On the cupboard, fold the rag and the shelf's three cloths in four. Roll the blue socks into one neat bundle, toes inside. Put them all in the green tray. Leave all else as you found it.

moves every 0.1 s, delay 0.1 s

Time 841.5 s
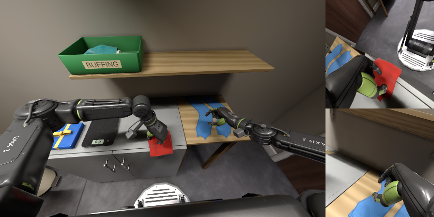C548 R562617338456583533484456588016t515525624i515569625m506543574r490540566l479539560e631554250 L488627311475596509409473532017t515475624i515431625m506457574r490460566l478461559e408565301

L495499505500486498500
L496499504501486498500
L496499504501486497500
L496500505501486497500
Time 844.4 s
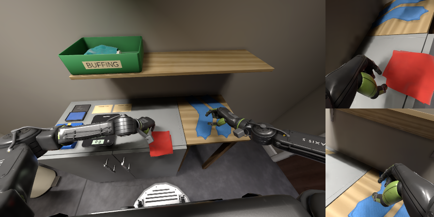C548 R562617339456583533484456588016t515525624i515569625m506543574r490540566l479539560e632555250 L480634325500600500446500416017t515475624i515431625m506457574r490460566l478461559e393581286

L500503501t500502500
L500505501
L501506502t500502500i499499500
L501508503
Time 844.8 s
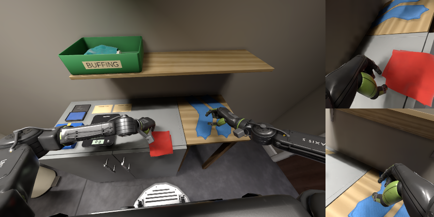C548 R562617339456583533484456588016t515525624i515569625m506543574r490540566l479539560e632555250 L481636326500600500446500416019t515477624i515430625m506456574r490460566l478461559e393581286

L501508503500501500500t500502500i500498500
L500505502
L500503501
hold
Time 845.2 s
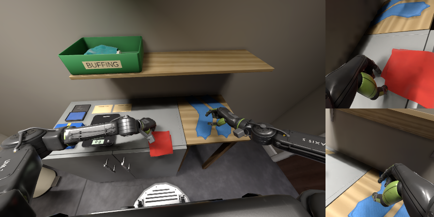C548 R562617339456583533484456588016t515525624i515569625m506543574r490540566l479539560e632555250 L481639327500600500445500416021t515478624i515428625m506456574r490460566l478461559e395583286

L499500499
hold
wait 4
L499500499
hold
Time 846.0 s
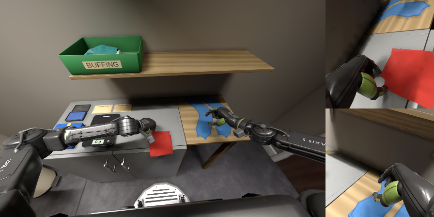C548 R562617339456583533484456588016t515525624i515569625m506543574r490540566l479539560e632555250 L481640328500600500445500416022t515479624i515428625m506456574r490460566l478461559e395583286

L499501499
hold
L500500499
L499500499
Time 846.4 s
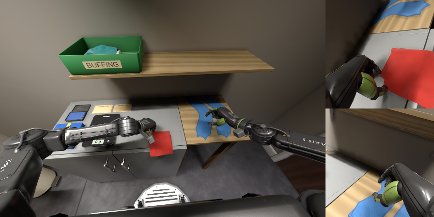C548 R562617339456583533484456588016t515525624i515569625m506543574r490540566l479539560e632555250 L481641327500600500445500416022t515479624i515428625m506456574r490460566l478461559e395584286

L499501499
hold
L499500499
L499500499
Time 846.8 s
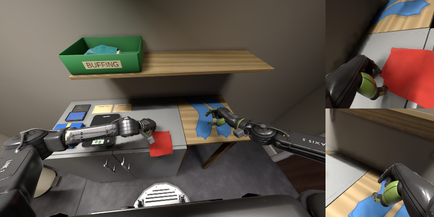C548 R562617339456583533484456588016t515525624i515569625m506543574r490540566l479539560e632555250 L481641327500600500445500416022t515479624i515428625m506456574r490460566l478461559e395584286

L499500499
L499500499
L499501499
hold
L499499499
Lt500496500i500503500r500500499
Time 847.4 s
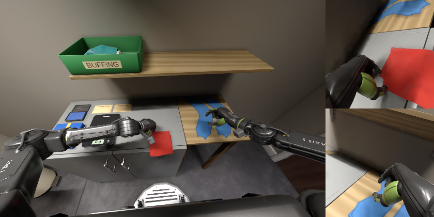C548 R562617339456583533484456588016t515525624i515569625m506543574r490540566l479539560e632555250 L481642328500600500445500416022t515479624i515428625m506456574r490460566l478461559e395584286

Lt501491499i501508499m500500497r500500497l501500497
hold
Lt500493499i500506499m500500497r500500497
Lt500496499i500504499m500500497r500500497l501499497
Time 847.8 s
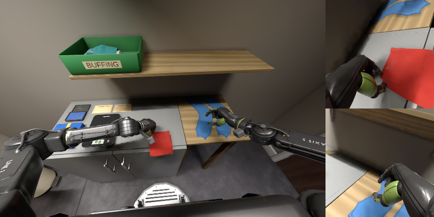C548 R562617339456583533484456588016t515525624i515569625m506543574r490540566l479539560e632555250 L481642328500600500445500416010t516471623i516435624m506456571r490460564l479461557e395584285

Lt500498500m500500497r500500497
Lt500500501i500500501m500500497r500500497l500500498
Lt500502501i500497501m500500497r499499498l500499499
Li499498501m500500499r499498500
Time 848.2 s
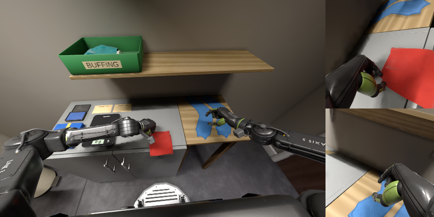C548 R562617339456583533484456588016t515525624i515569625m506543574r490540566l479539560e632555250 L481642328500600500445500416007t515469623i516437624m507456567r491460560l479461554e395584285

L499500499m500500502l500500501
Lm500500503r500500502l500501502
Lr500500502l500500502
L500500499t500501500i500499500m500500502r500500502l500500502
L500501500t500502501i500498501m500500505r500501505l500501504
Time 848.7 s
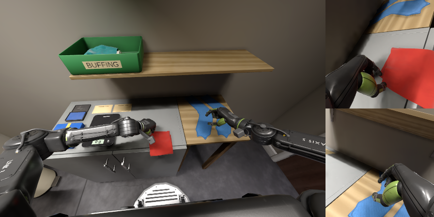C548 R562617339456583533484456588016t515525624i515569625m506543574r490540566l479539560e632555250 L482642328500600500445500416009t515470624i515436625m507457569r490459562l478460556e395584286

L500501501m500500502r500500502l500500502
L500500501t500499500i500499500m499500503r500500502l501500502
L500501501t500493499i500505499m499500500r500500499l501500500
L501500502t501488497i501510497m500500497r500500497l501500497
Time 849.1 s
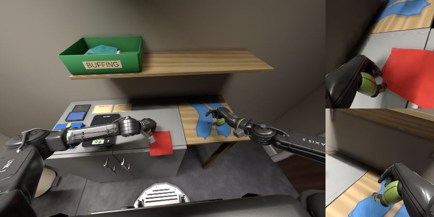C548 R562617339456583533484456588016t515525624i515569625m506543574r490540566l479539560e632555250 L482642328500600500445500416010t515471624i516436625m506457573r490459565l479461559e396584286

L500500501l501500497
Lm500500497r500500497
Lt500499500i500501500m500500497r500500497l500500498
Lt499502501i499498501m500500497l500500498
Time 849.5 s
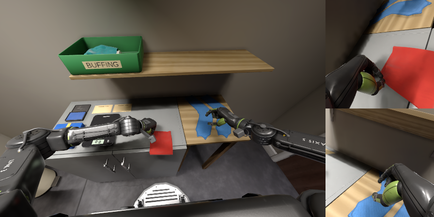C548 R562617339456583533484456588016t515525624i515569625m506543574r490540566l479539560e632555250 L482642329500600500445500416000t516460622i517445622m506457569r490460562l479461556e396584286

Lt499503502i499497502m500500497r500500497l500500498
Lt499503502i499496502m500499498r500499498l500499499
Lm500499500r500499500
Li500499501m500500502r500499502l500500501
L499499499m500500503r500500503l500500502
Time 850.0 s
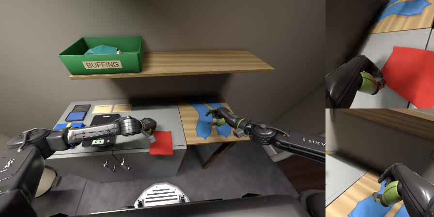C548 R562617339456583533484456588016t515525624i515569625m506543574r490540566l479539560e632555250 L482642329500600500445500416000t515463623i516442624m506456565r490459559l479460553e396584286

L499497499m500500504l500501503
L499494499r500501502
L500490499m500500503r500500502l501500502
L500488499t500506500i499495500m500501504r500501504l501501503
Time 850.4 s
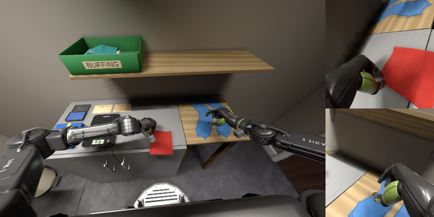C548 R562617339456583533484456588016t515525624i515569625m506543574r490540566l479539560e632555250 L482641329500600500445500416000t515464624i516441625m507456570r490459562l478461556e396584286

L499488498r500500502l500500502
Lm500500502r500500502l500500502
L499497500
hold
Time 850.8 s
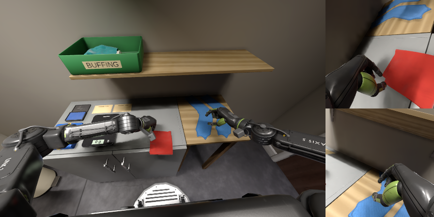C548 R562617338456583533484456588016t515525624i515569625m506543574r490540566l479539560e632555250 L482637329500600500445500416007t515469624i515437625m507457574r490460565l479461559e395582287

hold
L499498498501500499500t500503500i500498500
L499498496502500499500t500504500i500496500
L498498495503499498500
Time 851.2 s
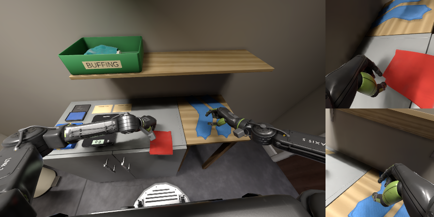C548 R562617339456583533484456588016t515525624i515569625m506543574r490540566l479539560e632555250 L482636329500600500445500416009t515470624i515436625m507457574r490460566l479461560e395582287

L498497493504499497500t500503500i499497500
L499496491506499496500
L499496490507499496500t500503500i500497500
L498495489508499495500
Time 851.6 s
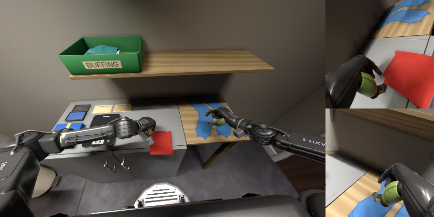C548 R562617338456583533484456588016t515525624i515569625m506543574r490540566l479539560e632555250 L482635326504600507447508416015t515474624i515432625m507457574r490460566l479461560e393584283

L498495487509499495500t500503500i500497500
L498496486510498494500
L498495486510498494500t501502500i500498500
L499495485510499494500
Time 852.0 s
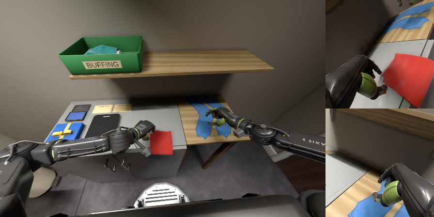C548 R562617339456583533484456588016t515525624i515569625m506543574r490540566l479539560e632555250 L482634322512597520450523417019t515477624i515429625m507457574r490460566l479461560e389589276

L499496485510499493500t500503500i500497500
L499497485510498493500
L499498485511498494500t500503500i500497500
L499499486510498494500e496510478
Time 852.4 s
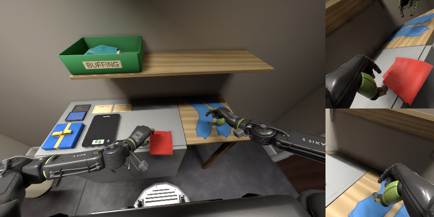C548 R562617339456583533484456588016t515525624i515569625m506543574r490540566l479539560e632555250 L482632316520592535455540420023t515480624i515426625m507457574r490460566l479461560e386594266

L499499486509498494500t500502500i500498500
L501500485510499495500
L502502485510499495500t500502500i500499500
L503503484510498495500
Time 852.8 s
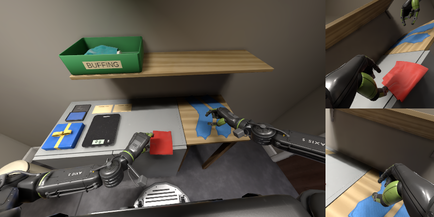C548 R562617339456583533484456588016t515525624i515569625m506543574r490540566l479539560e632555250 L482631311526583549461555426027t515482624i515424625m507457574r490460566l479461560e385599256

L505503482511498495500i500499500
L507504481511499494500
L508505481511499494500t500502500i500498500
L508505482511498495500e510514486
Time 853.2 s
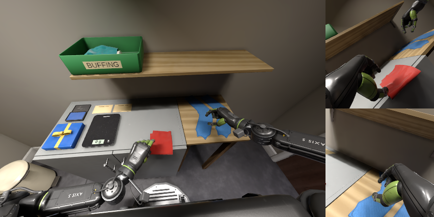C548 R562617339456583533484456588016t515525624i515569625m506543574r490540566l479539560e632555250 L485632304531572562468569435029t515483624i515423625m507457574r490460566l479461560e387606246

L508505483511498495500i500498500
L508505486510499495500
L507506488509499495500t500502500i500498500
L505506492508499496500
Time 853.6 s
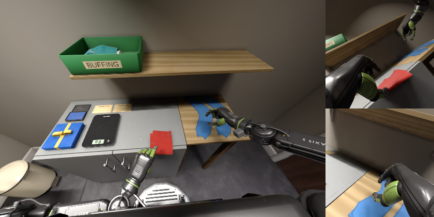C548 R562617339456583533484456588016t515525624i515569625m506543574r490540566l479539560e632555250 L488634298534561572474580445031t515485624i515421625m507457574r490460566l479461560e391611240

L505506494507499497500
L504507497506499497500
L503509500505499497500
L502511501505499498500
